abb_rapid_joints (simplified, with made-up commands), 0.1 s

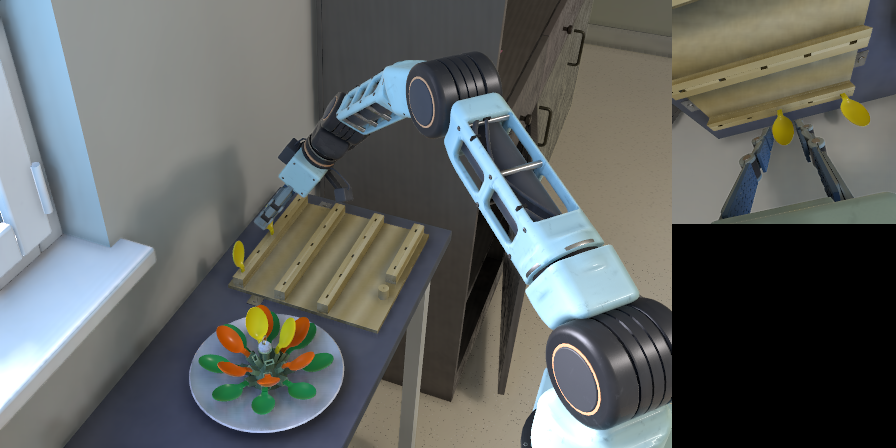R joints 43 64 0 64 42 33 105, 650 -429 76, 55 0 -84, 0 100 0, 40. Torso joints 371. Base. Camera 81 586 968, 31 -72 -62, -92 -39 0
MoveAbsJ [42.8,64.3,0.5,64.4,42.2,32.8,104.8], v10, fine, tool0;
g_MoveTo 40.2;
Set_torso [371.3];
Set_base [0.0,0.0,0.0];

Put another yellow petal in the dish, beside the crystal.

MoveAbsJ [42.9,64.9,0.9,64.4,42.7,31.8,104.5], v60, fine, tool0;
Set_base [-0.1,0.0,0.0];
